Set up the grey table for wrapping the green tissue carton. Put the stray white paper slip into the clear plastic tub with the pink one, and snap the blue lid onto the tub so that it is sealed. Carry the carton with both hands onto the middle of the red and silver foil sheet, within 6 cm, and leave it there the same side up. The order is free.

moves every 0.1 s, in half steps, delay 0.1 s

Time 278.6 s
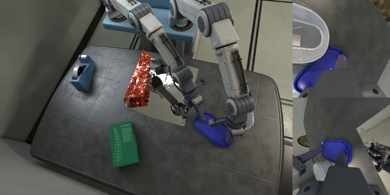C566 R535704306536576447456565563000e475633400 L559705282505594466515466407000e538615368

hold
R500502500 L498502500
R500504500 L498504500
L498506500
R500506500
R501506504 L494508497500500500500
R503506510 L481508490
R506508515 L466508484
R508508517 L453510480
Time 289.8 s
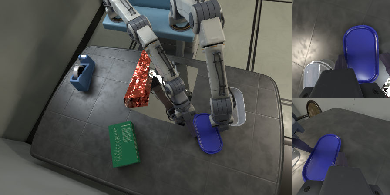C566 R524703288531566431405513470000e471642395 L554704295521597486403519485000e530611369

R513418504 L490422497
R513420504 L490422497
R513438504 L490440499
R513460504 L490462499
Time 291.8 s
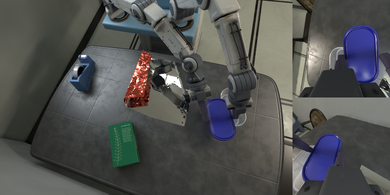C566 R538688305520564426402512484000e481626407 L569689307518596481402518498000e537596383

R583494580496514497500 L560498561499518504500
R576494573496512497500 L552498556498516502500
R564494560498510496500 L542500547499514504500
R548494542498506496500 L526500531501510504500
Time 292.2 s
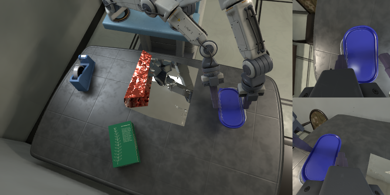C566 R549688317513563424401511492000e488627413 L580689316516596477402518506000e541593388

R533496524 L510502519501506504500
hold
hold
hold
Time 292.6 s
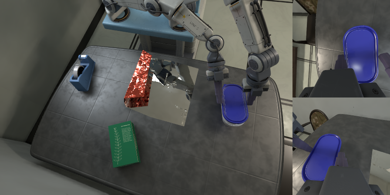C566 R552688321511563423401511495000e491629416 L583689319515596476402518509000e543592391

hold
R514500500500496498500 L492506501502500504500
R516504498500494500500 L492512501502498504500
R514510498 L492516501
R514510500 L490516501
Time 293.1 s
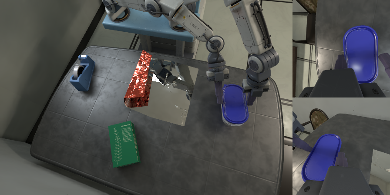C566 R553689320511563423401510494000e492630416 L584690319515596477402518508000e544592391

R512508496499496496500 L490512497
R511502494 L489510495502500504500
R511502494503496496500 L489508495506500503500
R512502496510496497500 L490510499510500503500
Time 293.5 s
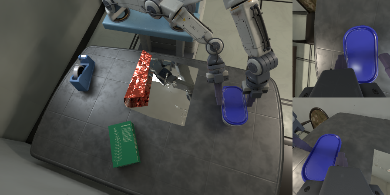C566 R553691319511564424401510494000e492632415 L584692318516596478402518508000e544594389

R512502498 L490508501510500503500
hold
hold
R512496502499498496500
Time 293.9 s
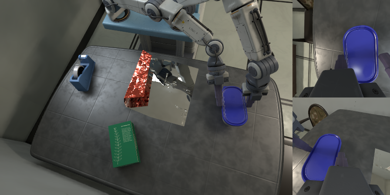C566 R553692319511567427401511494000e492634414 L584693318516597482402518508000e544595387

hold
hold
R506494503 L498500500
R499492504 L504496499501502504500
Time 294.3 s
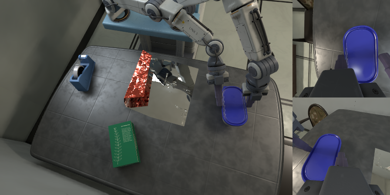C566 R553692319511567427401511495000e492634414 L584693318516597482402518509000e545595387

R483484508 L504480501
R468480514 L498462500
R456470522 L472462500
R455468526 L443478497
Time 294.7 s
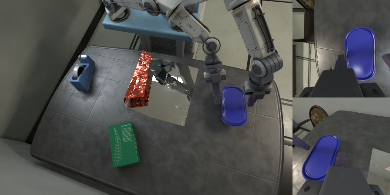C566 R549689321513566426401512493000e490627415 L584689318514597482402516509000e545595388

R453464528 L423496498
R453466530 L425504498
R457468528 L447512499
R463476523 L472518500
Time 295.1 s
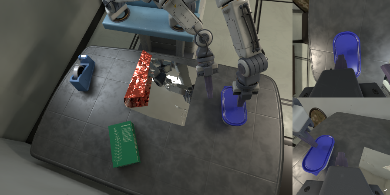C566 R540682327514566426401512493000e482610420 L570688317514597482402516509000e538591389

R475484513 L492518501
R487492508 L498512500
R494496503
hold
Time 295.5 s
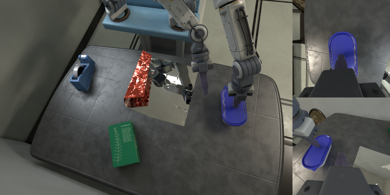C566 R537680329513566426401512493000e480607421 L569690317514597482402516509000e538592389

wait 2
L500500500
L500506500
L500512500
L500516500
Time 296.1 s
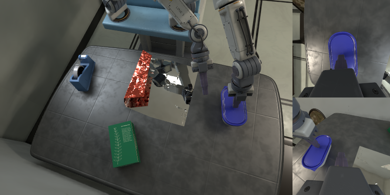C566 R537680329513567427401512493000e480606421 L569691317514597482402516509000e538592388

L500516500
L500518502
L500522502
L500524502
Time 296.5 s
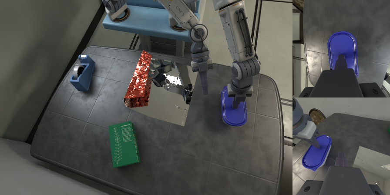C566 R537680329513566426401512493000e480606421 L569692317514597481402516509000e538592388

L500526502
L500526502
L500526502
L498528502
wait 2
R467502482500498502500 L498502502
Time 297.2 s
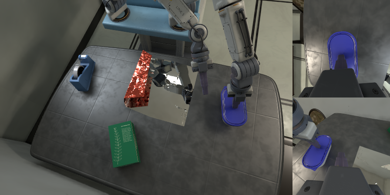C566 R537680329513566426401512493000e480607421 L569692317515597481402517509000e538592388

R433504466501498504500 L494478501
R401504450503498506500 L471460492501498504500
R390502448503496508500 L441450481497496506500
R384504442503496508500 L408468472495494509500
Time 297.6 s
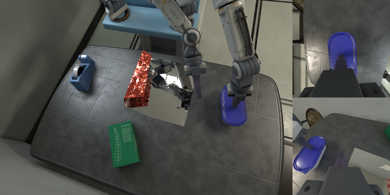C566 R525680323512567427401510492000e473603418 L566688317513597482402515509000e535591389

R382504443503496508500 L389486466493494511500
R382504443503496508500 L378500461492492513500
R384504442501496508500 L376504462492492513500
R384506442501496508500 L374506462494492513500
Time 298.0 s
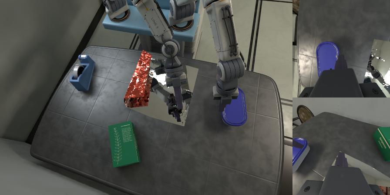C566 R506681314511569429401506490000e465602414 L549685311509597479401510505000e530590389

R384506442503496508500 L376504462494494513500
R384504442503496508500 L376504462494494513500
R384504442503496508500 L374504462492494513500
R382504443501496508500 L374504462492492513500
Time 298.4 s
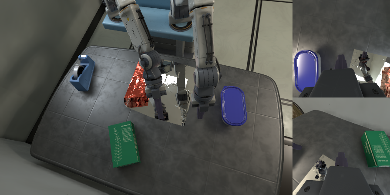C566 R485682303510571430401501487000e455602408 L527686304502597475400502500000e522592386

R382504443501496508500 L376504464494492513500
R384504442501496508500 L376504462494492515500
R383504440503496508500 L376504462494494515500
R384504442503496508500 L374504462494494515500
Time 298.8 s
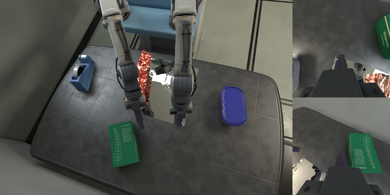C566 R461683292508572431401497485000e443608400 L501687296495595470400493494000e511596381

R384504442503494508500 L376504462494494513500
R384504442501494508500 L376504462494492513500
R386504444501496508500 L378504463494492513500
R397504451501496506500 L391504468494494513500
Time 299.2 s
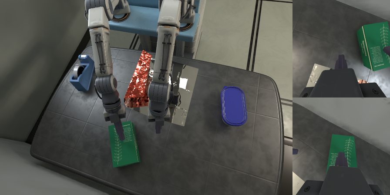C566 R442684282507574433402493482000e435614395 L481688290490594467401486491000e504601377

R414502459502496504500 L410502473495496511500
R444502473501498504500 L439502482497498508500
R470502484 L466500488
L487500496
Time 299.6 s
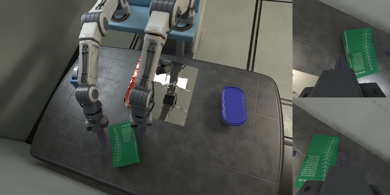C566 R425685275506575434403490480000e427627389 L463689285484592464403479488000e497608374

R496500497500500500500
hold
hold
R500500502
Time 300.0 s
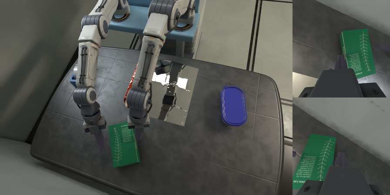C566 R424685274506575434403490480000e426628389 L462689285484592464403478488000e496609374

hold
hold
R504518499 L496518499498498500500
R510536501 L492536497498498498500
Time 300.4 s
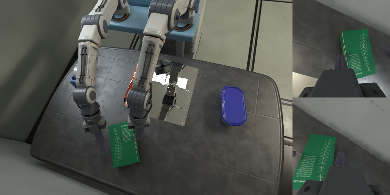C566 R424685274506575434403490480000e426628389 L462689285484592464403478488000e497609374

R514548502 L488546498498498498500
R514540502 L488538498
R512524502 L488524498
R512510502 L488512498
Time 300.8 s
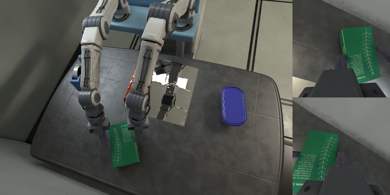C566 R427692274506575434403490480000e428629388 L460696284485592463403479487000e494612372

R508502503 L490502497
hold
hold
hold
